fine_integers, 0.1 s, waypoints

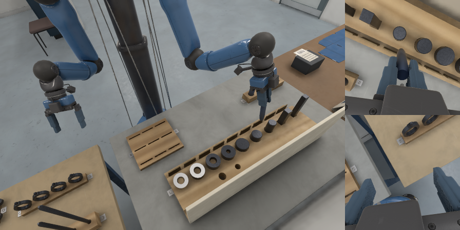R 416 -261 205, 50 0 -87, 0 -100 0, 94. L 469 510 206, 27 20 -94, 57 -82 -1, 19. Base. Camera 886 148 760, -62 0 -79, 15 98 -11
41585,-26086,20492,30345,-15,8117,9400,46905,50956,20566,-28536,-8919,-4830,1932,0,0,0

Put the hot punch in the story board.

41542,-26128,20442,30346,-26,8069,9400,49093,49133,20662,-28544,-8870,-4845,36,42,-41,-4
